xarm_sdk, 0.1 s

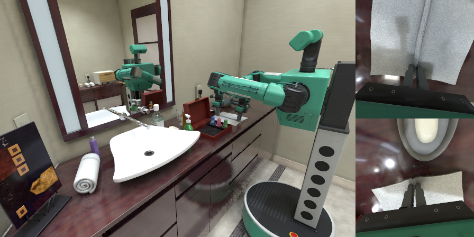R 638 -100 16, 1 1 -100, -13 -99 -1, 6. L 440 -78 16, 15 -1 -99, -12 -99 -1, 9. Base. Camera -49 1236 569, 61 -70 -37, -77 -64 -4
right.set_servo_cartesian([637.8, -99.7, 15.7, -179.4, -0.4, -7.2])
right.set_gripper_position(50)
left.set_servo_cartesian([439.7, -77.7, 16.1, -179.7, -8.8, -6.9])
left.set_gripper_position(66)
base.move(0.0, 0.0, 0.0)

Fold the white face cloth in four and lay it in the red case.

right.set_servo_cartesian([637.8, -99.9, 12.4, -179.4, -0.2, -7.2])
right.set_gripper_position(55)
left.set_servo_cartesian([439.6, -77.4, 13.3, -179.2, -8.6, -7.0])
left.set_gripper_position(56)
base.move(0.0, -0.1, 0.0)
